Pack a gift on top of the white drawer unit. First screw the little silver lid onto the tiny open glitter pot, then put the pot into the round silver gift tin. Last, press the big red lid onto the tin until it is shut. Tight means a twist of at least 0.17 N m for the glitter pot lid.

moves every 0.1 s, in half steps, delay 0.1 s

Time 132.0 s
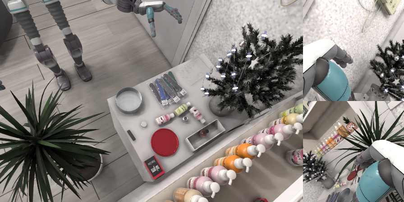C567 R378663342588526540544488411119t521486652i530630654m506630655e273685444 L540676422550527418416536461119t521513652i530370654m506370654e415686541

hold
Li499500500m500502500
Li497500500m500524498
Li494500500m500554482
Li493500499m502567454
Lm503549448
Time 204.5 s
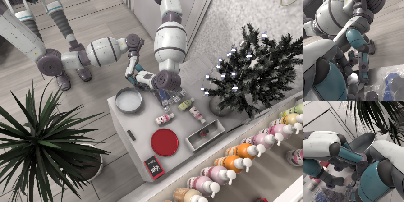C567 R519733370567537436430503428008t522538653i524577654m509556579e396722391 L519733367500600500583500444009t525462632i526421635m509445579e536650454

L498502501502528499500
L501502502502526499500
L500502500499518498500e498492488
L500500500500512500500
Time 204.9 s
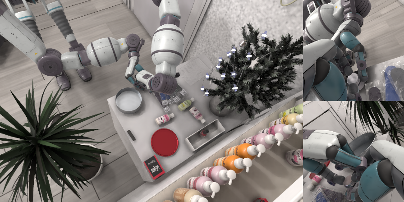C567 R519733370567537436430503428008t523538653i524577654m509556579e396722391 L519733367500600500572500430009t525462632i526421635m509444579e535650451

L501500502500510500500
L500502500500510500500
L501502502499510498500
L501502502500510500500
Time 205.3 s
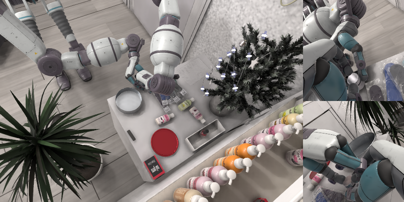C567 R519733370567537436430503429008t523538653i524576654m509556579e396722391 L519733367500600500566500425009t526462632i526421635m509444579e535649449

L501502502500510500500
L500502500500510500500
L501502502500510500500
L503502500500512500500
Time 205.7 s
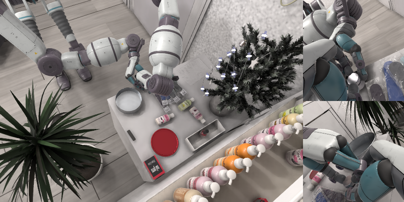C567 R519733370567537436430503429008t523538653i524576654m509556579e396722391 L519733367500600500561500421009t526462632i526421635m509444579e535649449

L503502500500512500500
L500502500500510500500
L501502502500510500500
R500500500 L501502502499510498500
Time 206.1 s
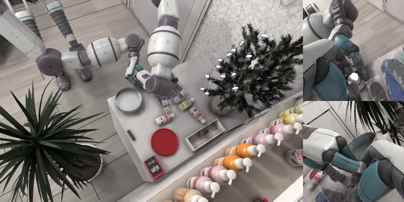C567 R519733370567537436430502429009t523537653i524576654m509556579e396722391 L519733367500600500556500417009t526462632i526421635m509444579e535649447

L501502502499510498500
L501502502500510500500
L503502500500510500500
L503502500500510500500
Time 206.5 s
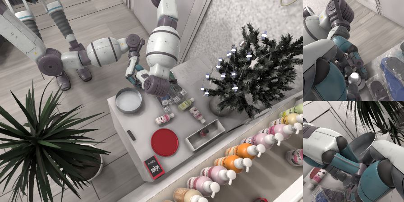C567 R519733370567537436430502428009t523537653i524575654m509556579e396722391 L518733368500600499549499413009t525462632i526422634m509444579e535649447

L501502502500512500500
L501502502500512500500
L503502500500508500500
hold
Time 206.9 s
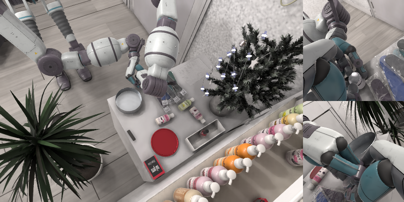C567 R519733370567538436430502428009t523536653i524575654m509556579e396722391 L518733368500600499543499410008t525462632i526422634m509444579e534649446

hold
Lt501490496i502509496
L503502500t500498499i500502499
Lt500501500i500499500
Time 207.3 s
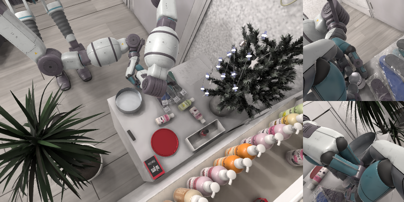C567 R519733370567538436430502428009t523536653i524575654m509556579e396722391 L518733368501600499542499409008t525462632i526422634m509444579e534649446

hold
Lt500501500
Lt500501500i500500499
Lt501505501i500498499
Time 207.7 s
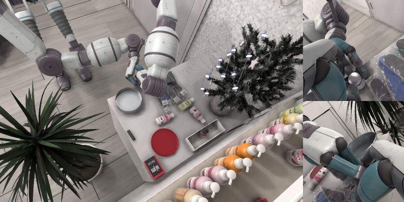C567 R519733370567538436430502428009t523536653i524575654m509556579e396722391 L518733368501600499542499409011t524463633i526420634m509444579e534649446

Lt500507501i499495500m500501505
Li499494501m500502509
Ri504476491 Lt500502500i499494502m500502509
Rt501524492i503482494m500500499 L500500500500496500500i499495502m500500507e502494499
